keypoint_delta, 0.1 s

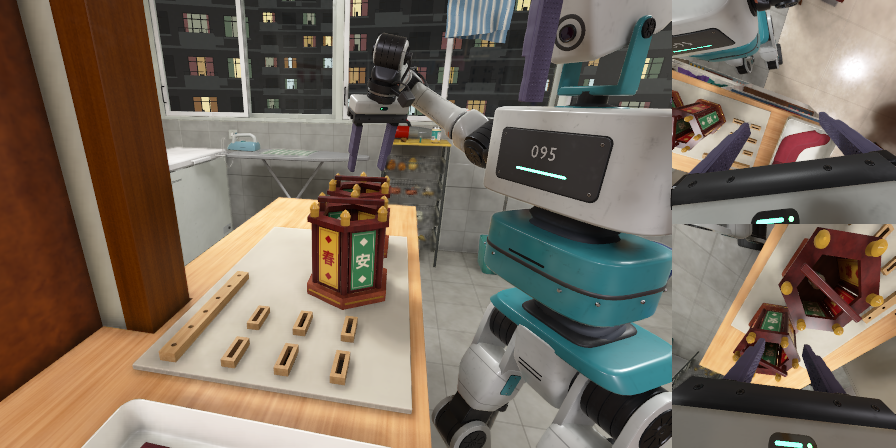R 78 149 847, -12 94 32, -94 -1 -34, 70. L 230 -13 323, 0 100 0, 30 0 -95, 128. Base. Camera 442, 0 34 94, 100 -1 0

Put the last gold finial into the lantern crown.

R512486513501499501501500501 L500500500 B500500500
